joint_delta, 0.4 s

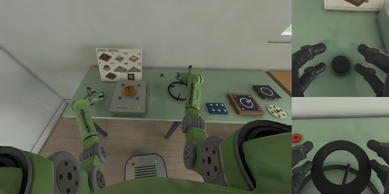R joints 22 12 37 56 30 -60 89, 742 -409 125, 81 -12 -57, -14 -99 1, 85, tips 18 -51 147, 18 50 147, -18 57 146, -18 -57 146. L joints 25 -7 37 74 48 -67 72, 649 343 64, 80 -8 -59, -11 -99 0, 49, tips 18 35 146, 18 -31 146, -18 -32 146, -18 32 146. Torso joints 737. Base. Camera 107 -8 724, 58 -6 -81, -10 -100 0

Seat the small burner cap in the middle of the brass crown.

R429476532519562451468500t500500500i500500500m500463498r500536498 L500499500501500500500508t500502501i500494500m500496501r500504501
